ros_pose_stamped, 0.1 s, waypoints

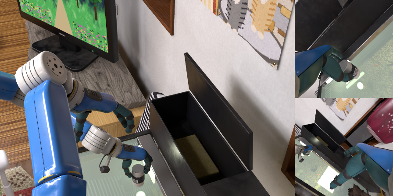R 449 -153 497, 0 0 -100, 100 0 0, 96, tips 15 -12 123, 21 106 124, 4 106 125. L 604 61 59, 14 -1 -99, -99 7 -14, 40, tips 15 -14 125, 21 -70 126, 4 -68 125. Camera 323 -806 1135, 26 73 -63, 94 -35 -1
right_pose: {position: {x: 0.4492, y: -0.1532, z: 0.4972}, orientation: {x: 0.707, y: 0.707, z: -0.002, w: 0.000}}
right_gripper: {position: 0.0960}
right_thumb: {thumb_x: 0.0150, thumb_y: -0.0120, thumb_z: 0.1231}
right_index: {index_x: 0.0212, index_y: 0.1056, index_z: 0.1243}
right_middle: {middle_x: 0.0040, middle_y: 0.1063, middle_z: 0.1253}
left_pose: {position: {x: 0.6042, y: 0.0614, z: 0.0586}, orientation: {x: -0.679, y: 0.731, z: -0.050, w: 0.049}}
left_gripper: {position: 0.0397}
left_thumb: {thumb_x: 0.0154, thumb_y: -0.0143, thumb_z: 0.1249}
left_index: {index_x: 0.0209, index_y: -0.0698, index_z: 0.1257}
left_middle: {middle_x: 0.0044, middle_y: -0.0683, middle_z: 0.1255}

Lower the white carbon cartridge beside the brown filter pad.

right_pose: {position: {x: 0.4489, y: -0.1531, z: 0.4971}, orientation: {x: 0.707, y: 0.707, z: -0.001, w: 0.000}}
left_pose: {position: {x: 0.6042, y: 0.0618, z: 0.0714}, orientation: {x: -0.682, y: 0.728, z: -0.056, w: 0.048}}
left_gripper: {position: 0.0232}
left_thumb: {thumb_x: 0.0154, thumb_y: -0.0203, thumb_z: 0.1249}
left_index: {index_x: 0.0210, index_y: -0.0657, index_z: 0.1249}
left_middle: {middle_x: 0.0044, middle_y: -0.0664, middle_z: 0.1247}
